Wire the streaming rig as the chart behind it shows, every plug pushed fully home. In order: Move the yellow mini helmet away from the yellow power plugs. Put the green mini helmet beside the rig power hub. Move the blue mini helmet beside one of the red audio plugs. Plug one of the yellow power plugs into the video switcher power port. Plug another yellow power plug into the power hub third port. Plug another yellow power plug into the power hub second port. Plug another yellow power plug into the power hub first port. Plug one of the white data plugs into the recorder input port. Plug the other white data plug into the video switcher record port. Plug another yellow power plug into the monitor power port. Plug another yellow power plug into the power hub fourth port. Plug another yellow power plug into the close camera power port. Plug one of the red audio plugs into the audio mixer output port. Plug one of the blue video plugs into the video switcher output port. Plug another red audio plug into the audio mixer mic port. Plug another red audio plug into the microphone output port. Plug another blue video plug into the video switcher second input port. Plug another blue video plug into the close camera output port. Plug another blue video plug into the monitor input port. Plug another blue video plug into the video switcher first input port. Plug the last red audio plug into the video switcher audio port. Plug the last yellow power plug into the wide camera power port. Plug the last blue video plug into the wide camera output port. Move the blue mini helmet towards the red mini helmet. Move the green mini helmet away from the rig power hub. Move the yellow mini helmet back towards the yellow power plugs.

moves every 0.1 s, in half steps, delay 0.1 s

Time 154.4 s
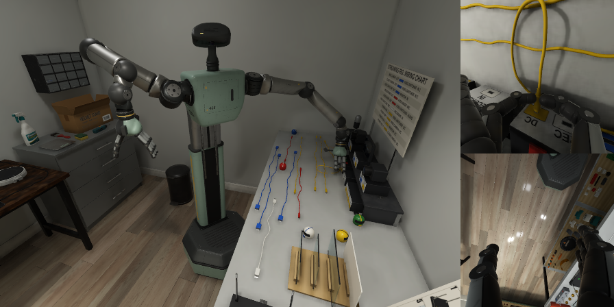C528 R404600444500600500599500510126t500425645i523574647m500574647r477574647e359509500 L664688545486591460530542586003t500512628i523397628m500492630r477399631e614573595

L520496493
L521496492r500494494
L521496492
hold
hold
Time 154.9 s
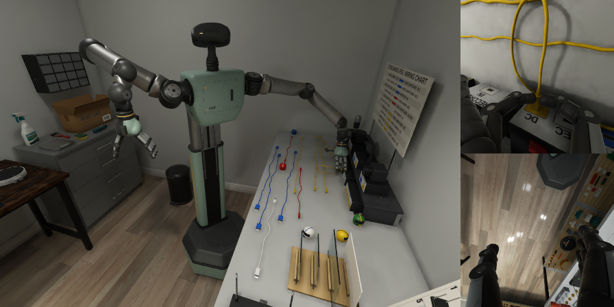C528 R404600444500600500599500510126t500425645i523574647m500574647r477574647e359509500 L665688544486591460529542586003t500512628i523397628m500492630r477396628e615574593

L512496496r500498498
L508496497r500500499
hold
L508494497
hold
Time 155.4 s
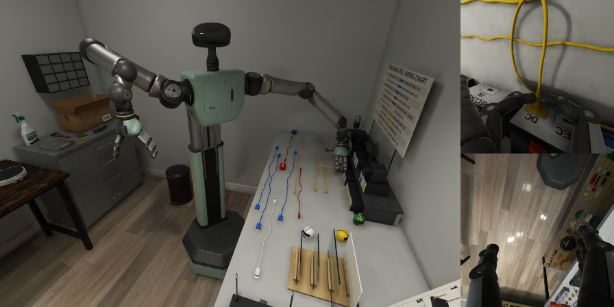C528 R404600444500600500599500510126t500425645i523574647m500574647r477574647e359509500 L665688544486591460529542586003t500512628i523397628m500492630r477398630e615574593

L508496497r500494494
Lt500485490m500525480r500495496
L503496498t500495497m500510495r500499499
L499496498t500501500m500501500r500502502
Lm500499500r500504503
L499498498r500502502
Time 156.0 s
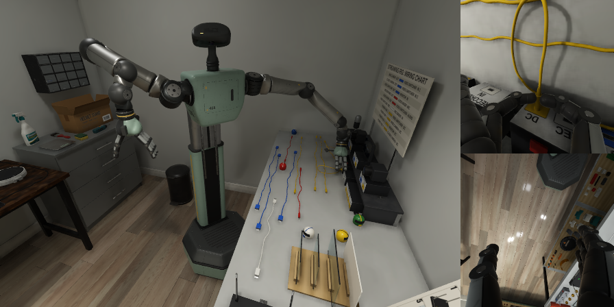C528 R405600443500600500599500510126t500425645i523574647m500574647r477574647e359509500 L665688544487591460530542586004t500513628i523397628m500492631r477396628e615573594

Lt500501500r500501501e503494493
L494492499t500503500m500498500
L488472501t500507500m500492500
L480450507t500510501i500500501m500489500r500499500
L462436512501502502500t500509500m500492500
